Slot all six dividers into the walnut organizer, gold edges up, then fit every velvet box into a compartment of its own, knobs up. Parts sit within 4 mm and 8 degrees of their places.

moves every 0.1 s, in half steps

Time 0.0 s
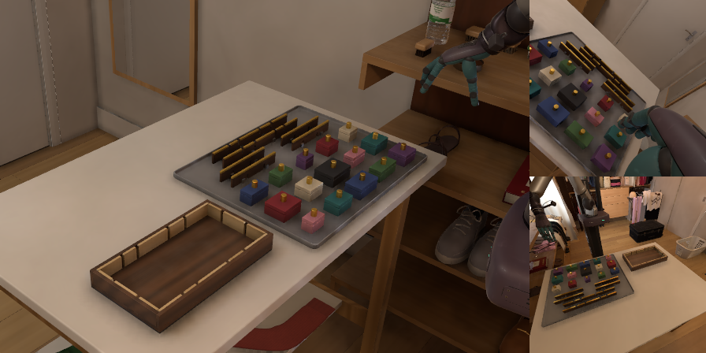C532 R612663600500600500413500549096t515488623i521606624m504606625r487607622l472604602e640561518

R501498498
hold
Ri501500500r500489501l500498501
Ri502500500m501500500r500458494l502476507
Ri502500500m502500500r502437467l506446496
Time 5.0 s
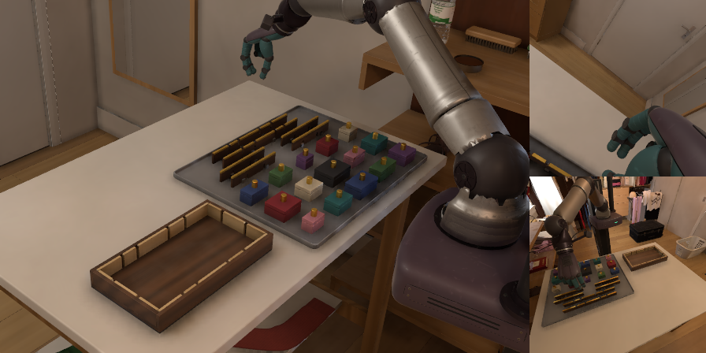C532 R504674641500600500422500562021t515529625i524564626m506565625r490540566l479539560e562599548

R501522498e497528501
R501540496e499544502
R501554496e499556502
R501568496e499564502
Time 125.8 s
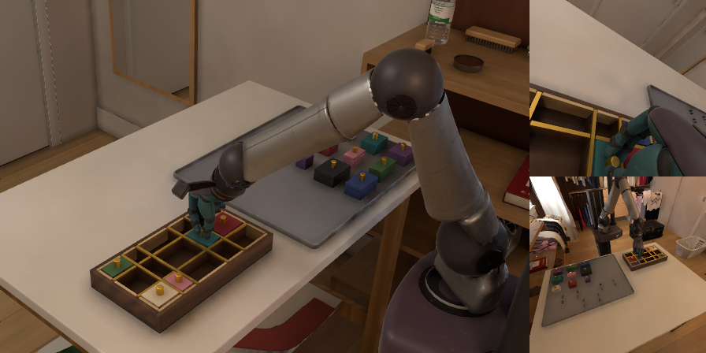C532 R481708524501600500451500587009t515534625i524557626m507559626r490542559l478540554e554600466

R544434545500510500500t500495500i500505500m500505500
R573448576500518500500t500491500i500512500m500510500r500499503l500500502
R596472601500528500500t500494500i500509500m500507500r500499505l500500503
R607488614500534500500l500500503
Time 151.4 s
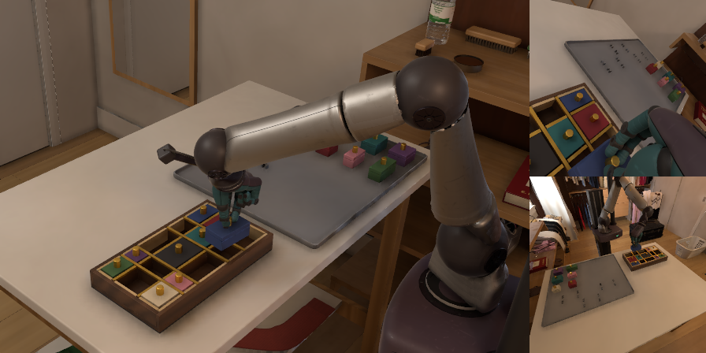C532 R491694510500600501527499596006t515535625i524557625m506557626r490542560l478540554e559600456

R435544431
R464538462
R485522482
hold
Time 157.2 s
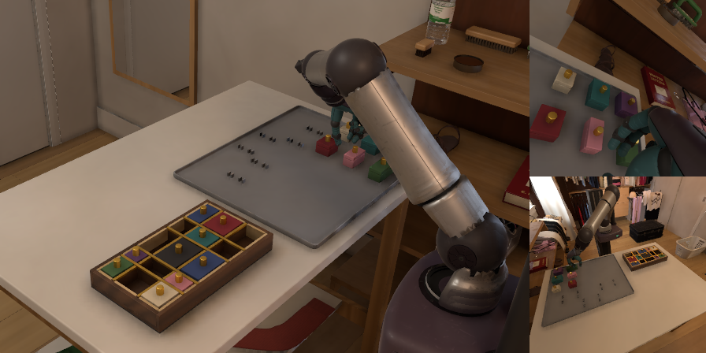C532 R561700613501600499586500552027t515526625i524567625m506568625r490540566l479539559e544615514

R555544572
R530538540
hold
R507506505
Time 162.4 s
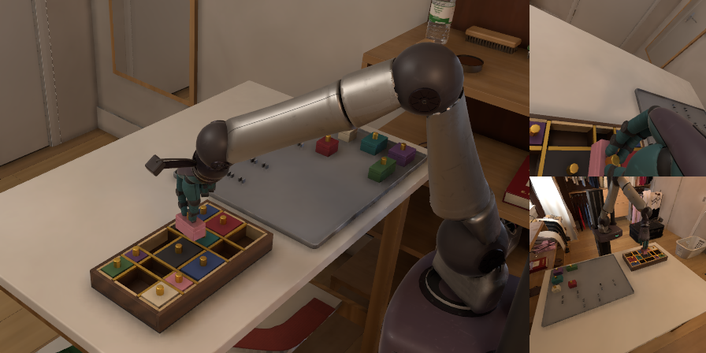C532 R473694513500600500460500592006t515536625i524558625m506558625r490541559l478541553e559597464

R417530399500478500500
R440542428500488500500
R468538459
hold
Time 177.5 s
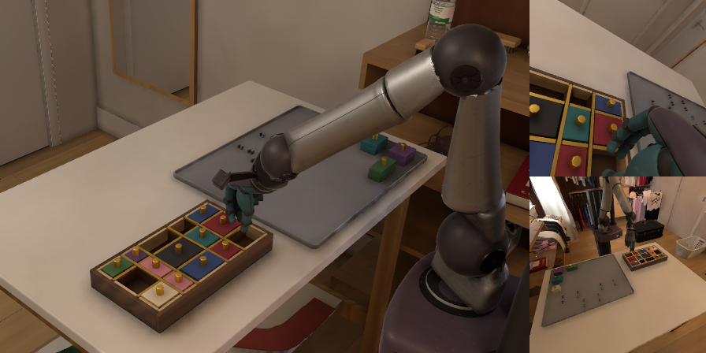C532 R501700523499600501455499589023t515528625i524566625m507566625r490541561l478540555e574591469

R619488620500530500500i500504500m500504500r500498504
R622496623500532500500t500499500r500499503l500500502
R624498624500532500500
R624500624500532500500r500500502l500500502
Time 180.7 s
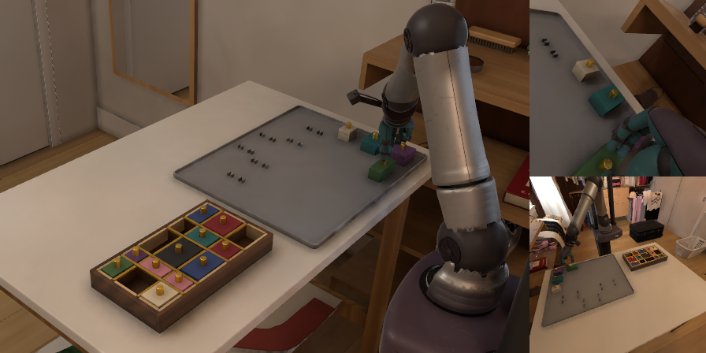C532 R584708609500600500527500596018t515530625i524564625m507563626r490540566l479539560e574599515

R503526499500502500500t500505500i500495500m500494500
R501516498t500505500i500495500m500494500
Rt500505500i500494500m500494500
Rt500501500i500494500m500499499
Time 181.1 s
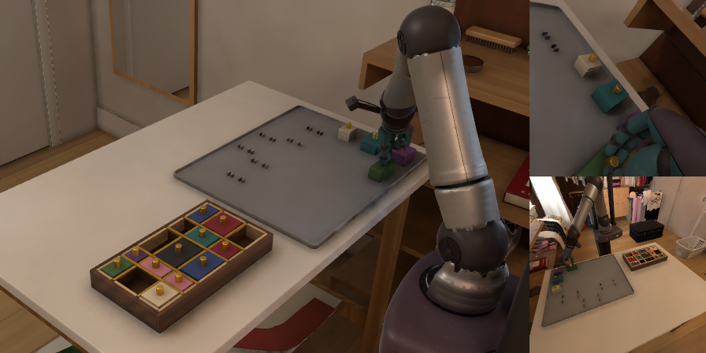C532 R584711609500600500528500596008t515535625i524558626m507558626r490540566l479539560e572600517

Ri500494500
Rt500506498i499498499m499496498r500501499
Rt501509497i499498498m499494498r500500497l500500498
Rt501508498
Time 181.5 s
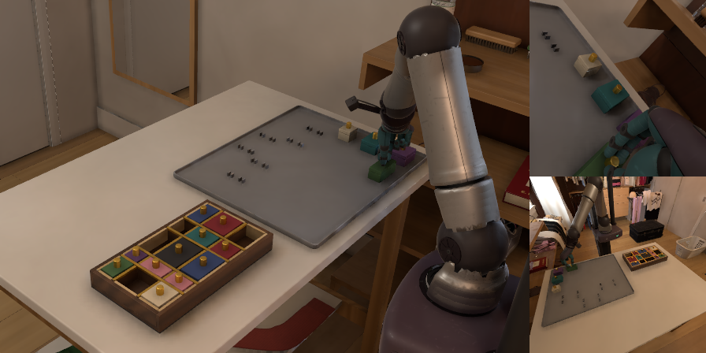C532 R584712609500600500528500596006t515536624i524556626m506557626r490540565l479539559e572600517

R503496499t501506499m500496499r500500497l500500497
R503470499t501505499r500500497
R498440495l500500498
R479408482r499501498l500501498
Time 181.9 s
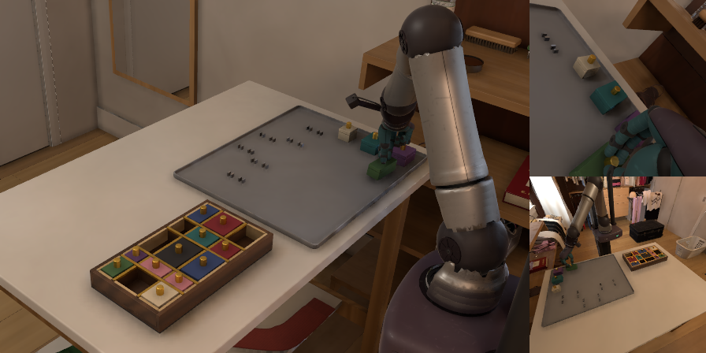C532 R584709609500600500528500596006t515535625i524557625m506557626r491540562l479539556e573599515

R451394464t500506498
R421412441e500466403
R396440421e491474406
R379472409i499497499e484482414
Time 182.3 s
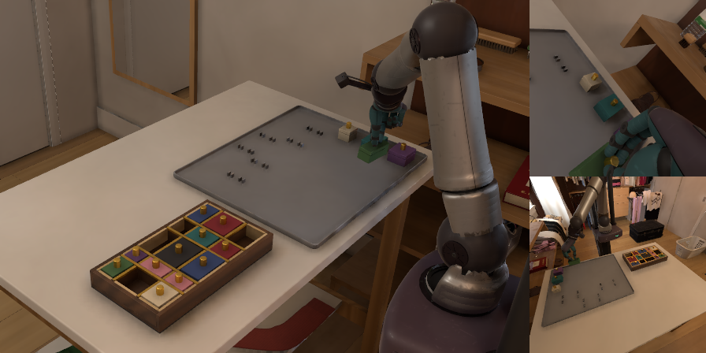C532 R574694601500600500528500596006t516535625i524557625m506557626r490541561l478540555e574594501

R372488405t499507498r500501499
R370496404l500500499
R370498404m500496498
R370498404
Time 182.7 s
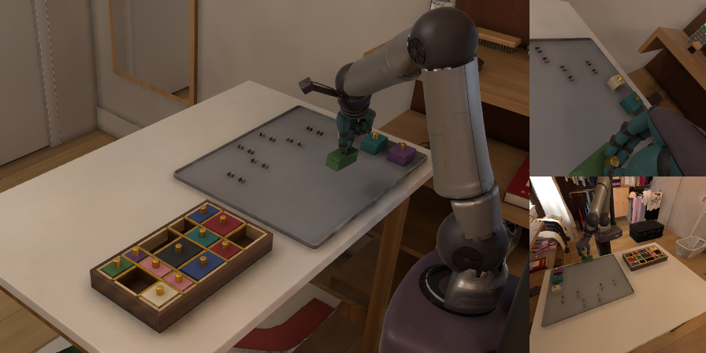C532 R553693587500600500528500596006t515536625i524557625m506557626r490541560l478540554e570592489

R369500403
R369500401
R369500401
R370498404
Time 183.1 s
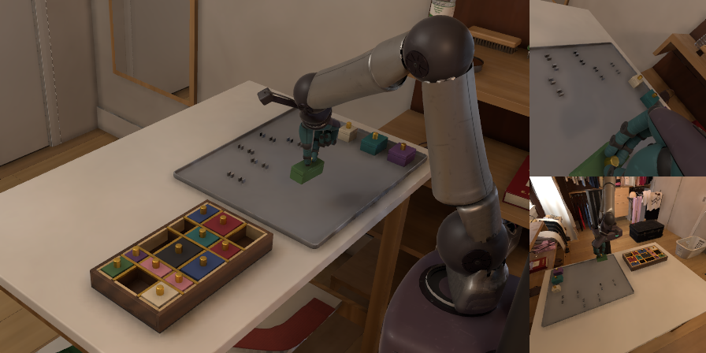C532 R532693571500600500528500596006t515535625i524557625m506557626r490542560l478540554e567593481

R370498404
R370498404
R369500401
R371500402
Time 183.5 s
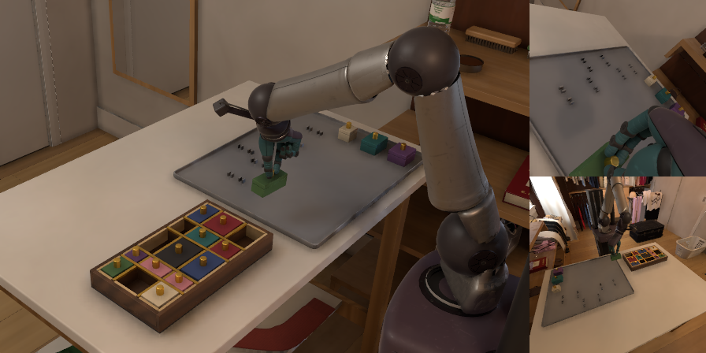C532 R511693556500600500528500596006t515535625i524557625m506557626r490542560l478540554e560596475

R371500402
R370498404
R370500404
R370500404
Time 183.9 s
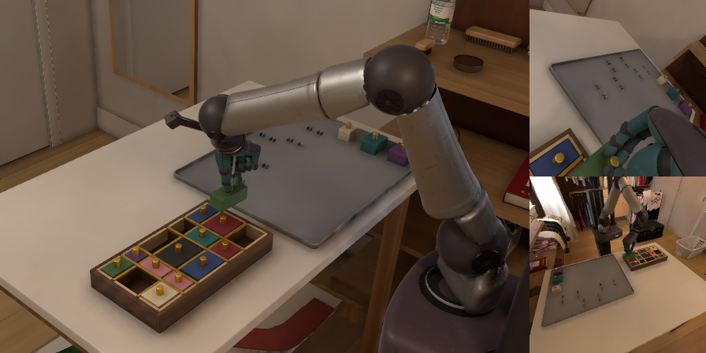C532 R490693540500600500528500596006t515535625i524557625m506557626r490542560l478540554e551601470

R370502404
R372506405
R379516409
R403532426
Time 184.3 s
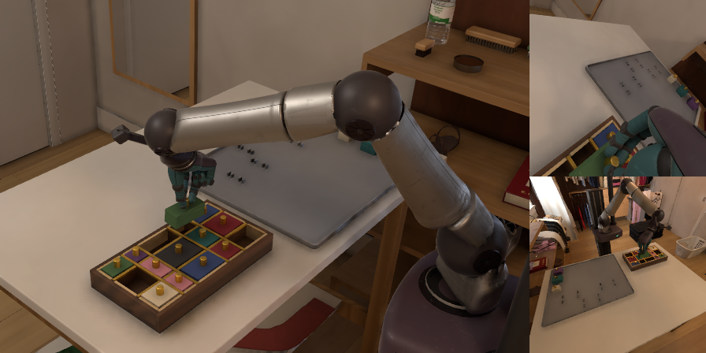C532 R469694525501600500528500596006t515535625i524557625m506557626r490542560l478540554e540610465

R431542448
R463536472
hold
hold
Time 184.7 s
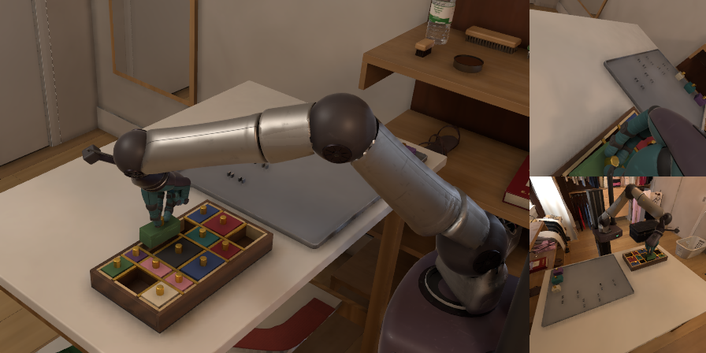C532 R460700519501600500528500596006t515535625i524557625m506557626r490542560l478540554e533617464

hold
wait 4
R503498503
hold
hold
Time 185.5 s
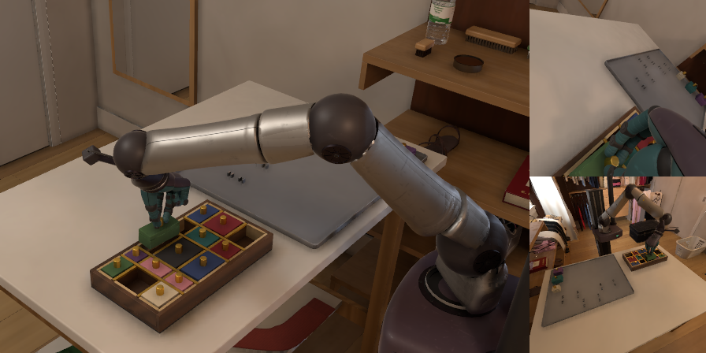C532 R460700519500600500528500596006t515535625i524557625m506557626r490542560l478540554e533617464

R502500505498494495500
R502504505495488490500
R501508504
R501512503
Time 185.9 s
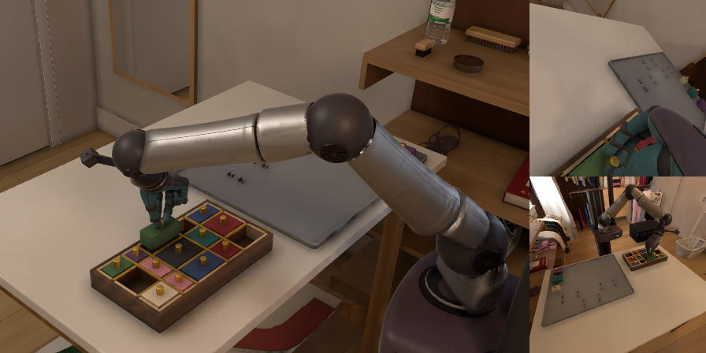C532 R460701519505600498523501597006t515536625i524557625m506557626r490542560l478540554e533617465

R501514503
R504516501
R504512501
hold
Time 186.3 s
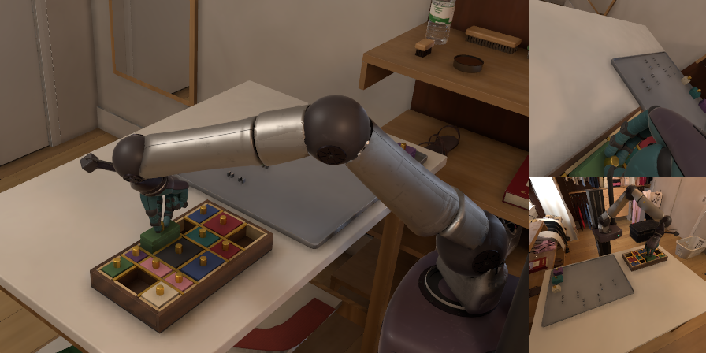C532 R460703519505600498523501597006t515536625i524557625m506557626r490542560l478540554e532618465

R502502501
hold
hold
hold
R502510501500498500500
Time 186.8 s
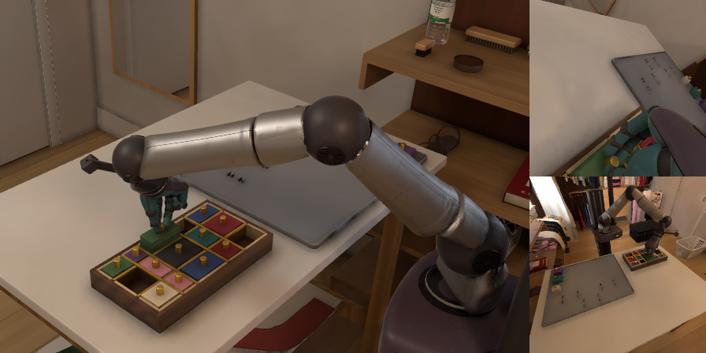C532 R460704519505600498523501597006t515536625i524557625m506557626r490542560l478540554e532618465

R503520499
R503532499
R503532499
R503524499
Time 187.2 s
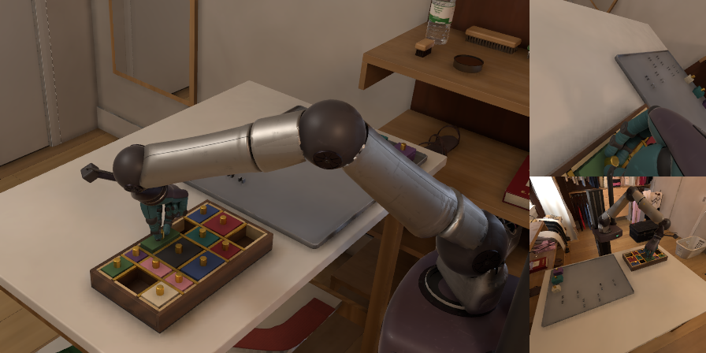C532 R460708519505600498522501598006t515536625i524557625m506557626r490542560l478540554e530620465

R502512501
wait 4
R502498501t499503499i499498499m500498499
R504492501t500501500i500501500m500500501
R510466508t500498500i500502500m500502500
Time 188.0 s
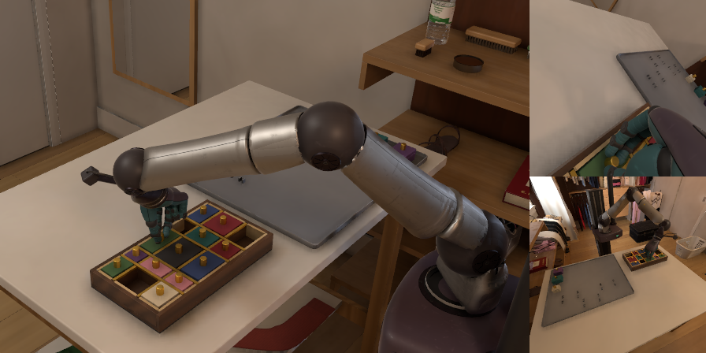C532 R460709519505600498522501598007t515535625i524557625m506557626r490542560l478540554e530621465

R524438521t500496500i500504500m500504500
R556434553t500490500i500510500m500511499r500500502l500500501
R589450586t500492499l501499503
R612476609499502502500t500496499i500506500m500506499l501499504
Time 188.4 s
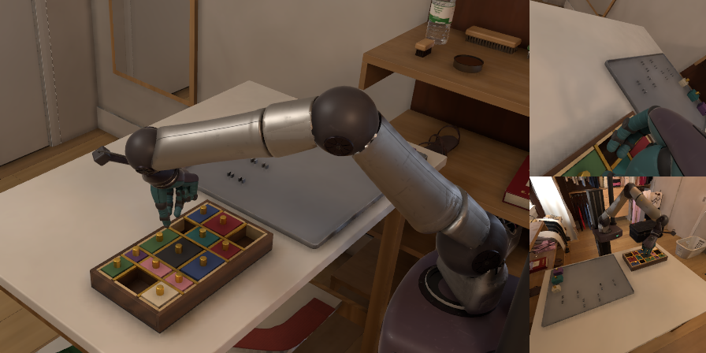C532 R466701526505600498522501598024t515527625i524566625m506567626r490541561l478540555e536614467

R622490619t500499500m500501500r500500502l501499504
R625496622r500500502l500500502e551452548
R627498621500502500500r500500502l500500502
R628498623r500500502
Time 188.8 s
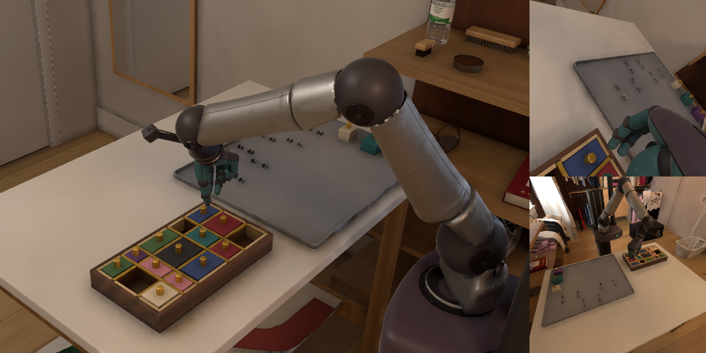C532 R485700545504600498523501597027t515526625i524568625m506568625r490541564l478539559e544606474

R628498623501502503500
R627498623501502503500r500499501
R627498621r500499501
R627498623502502501500
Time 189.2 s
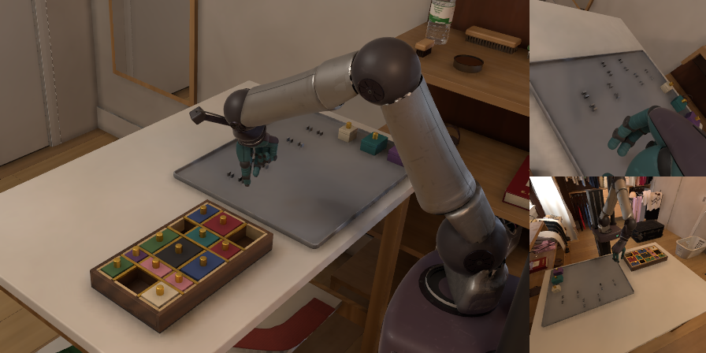C532 R505700564503600498523502597027t515526625i524568625m506568625r490541565l478539560e550601481

R627498623501502503500
R627498623
R627498623501502503500
R627498621
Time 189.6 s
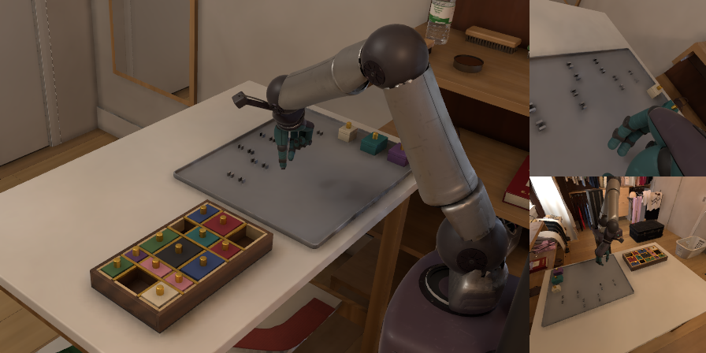C532 R525700584502600498524502597027t515526625i524568625m506568625r490540566l478539560e554600491

R627498621502504501500
R627500621
R627500623502504501500
R627498623503502503500
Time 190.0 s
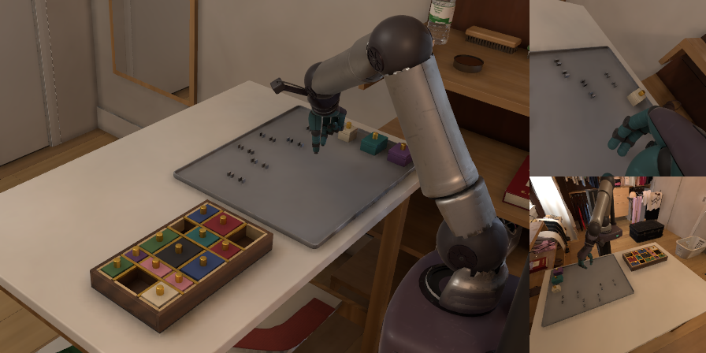C532 R544700603502600498526501597027t515526625i524568625m506568625r490540566l478539560e559601504

R627498623
R627498621
R625500620501502503500
R625504620
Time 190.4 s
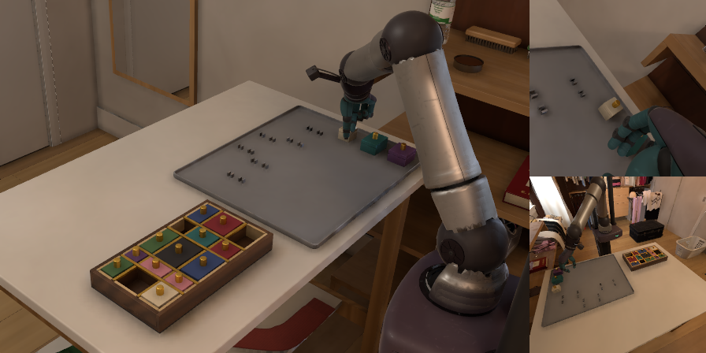C532 R564700623501600498526501596027t515526625i524568625m506568625r490540566l478539560e567604520

R620512616
R602530595502502501500
R576544569
R544540539
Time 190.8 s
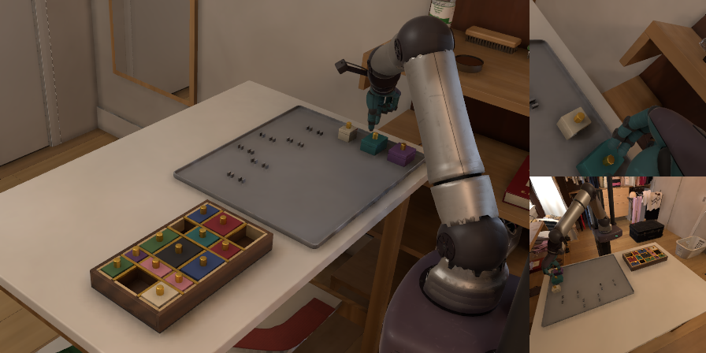C532 R581704640500600498527502596027t515526625i524568625m506568625r490540566l478539560e576611534

hold
hold
hold
hold
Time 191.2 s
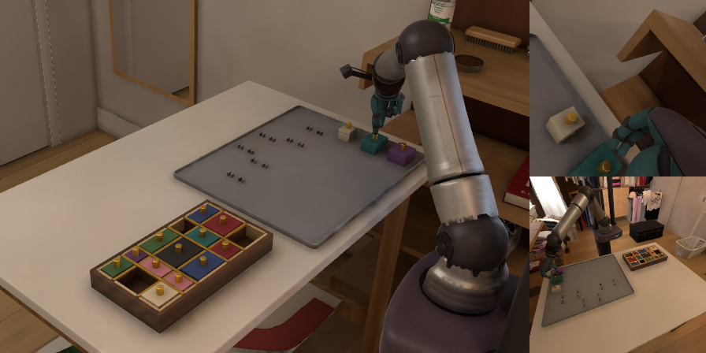C532 R584707642500600499528501596027t515526625i524568625m506568625r490540566l478539560e577613537

hold
hold
R498498495
hold
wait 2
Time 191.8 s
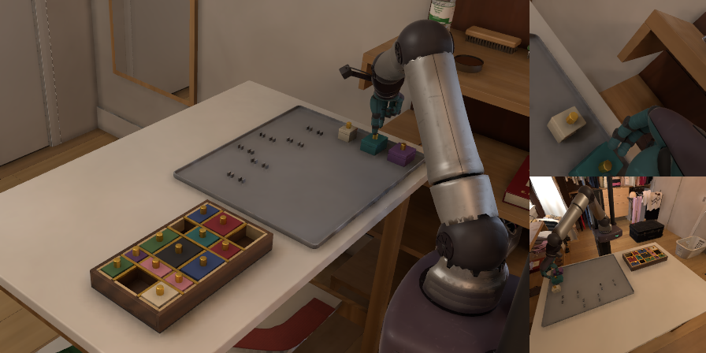C532 R583707642500600499528501596027t515526625i524568625m506568625r490540566l478539560e577613537

hold
R501512496502500501500t500506500i500495500m500495500
R502526494
R504532495t500506500i500495500m500494500
R503526497t500505500i500495500m500494500
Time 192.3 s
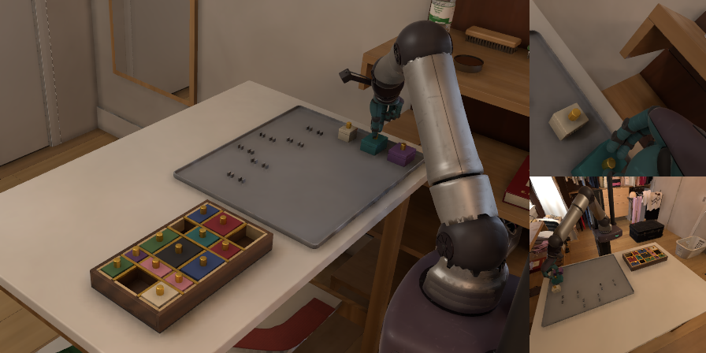C532 R583710642500600500528500596016t515531625i524563625m506563626r490540566l478539560e576614538

Rt500505500i500495500m500494500
R501506496t500505500i500495500m500494500
Rt500501500i500495500m500494500
Ri500495500m500500499
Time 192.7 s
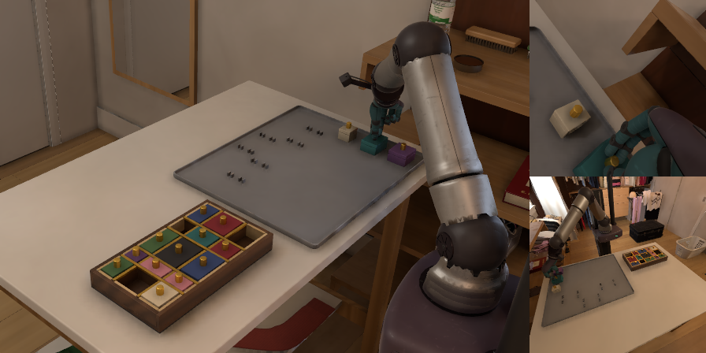C532 R584712641500600500528500596008t515534625i524557626m507557627r490540566l478539560e576614538

Rt500503499i499499500m500497499
Rt500509498i499498499m500496498r500500499l500500499
Rm500495498r500500497l501500497
R501496498
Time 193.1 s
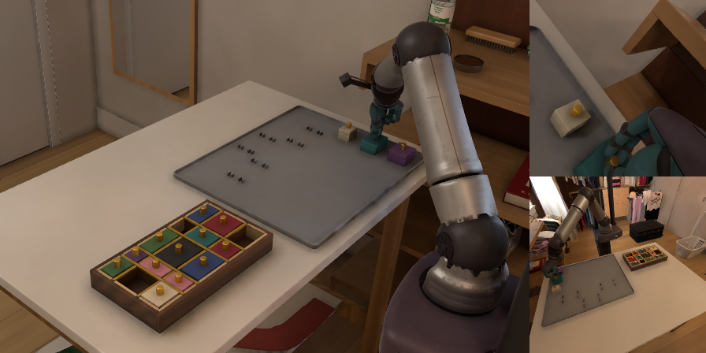C532 R584712641500600500528500596006t515536625i524557626m507557626r490540564l479539558e576614538

R501470498i499497499m499495498r500500497l501500497
R498440495r500500497l500500498
R485406476t500506498r500501498l500501498
R467392448m500496498e500440426
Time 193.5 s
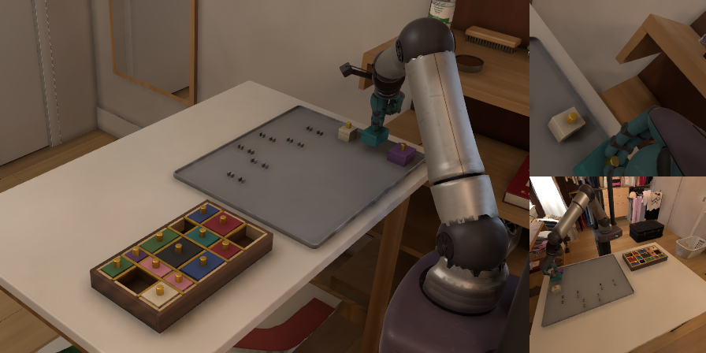C532 R582703640500600500528500596006t515535625i524557626m506557626r490541561l479540555e576611535

R443410414
R424438391
R413470374
R406488368
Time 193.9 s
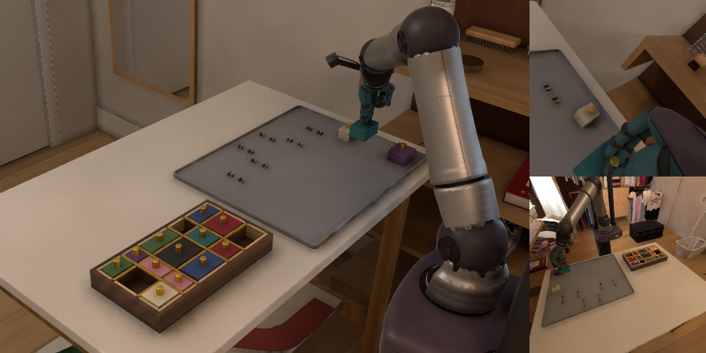C532 R570693623500600500528500596007t515535625i524557626m506557626r490541560l479540555e573602520

R408496364t500507498
R408498364r500500499l500500499
R408498364
R406500363r500501499
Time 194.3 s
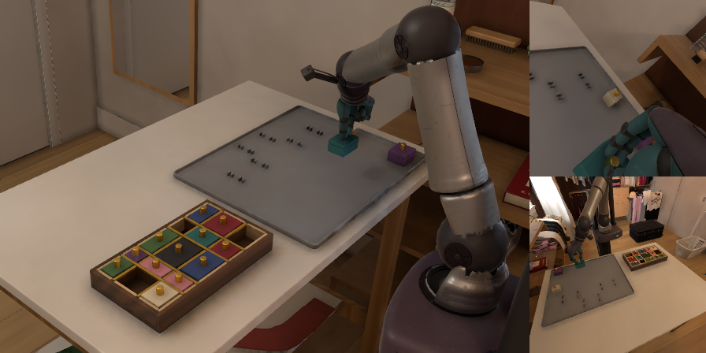C532 R555693602500600500528500596007t515535625i524557626m506557626r490541560l478540554e568596502

R405500365
R407500366
R407500366
R407500366e522486438
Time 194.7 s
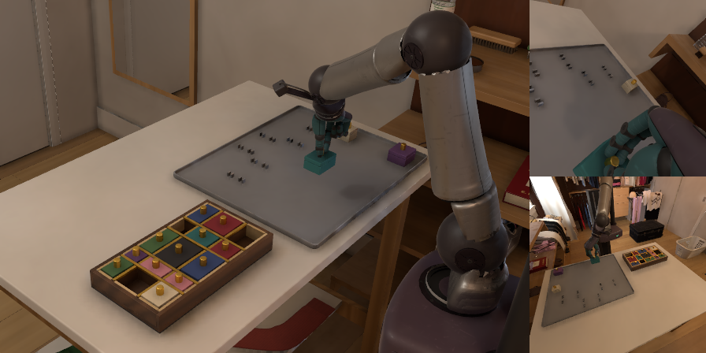C532 R540693581500600500528500596006t515535625i524557626m506557626r490542559l478540554e568593488

R407500366e523488447
R409498366500498500500
R409498366
R409498366
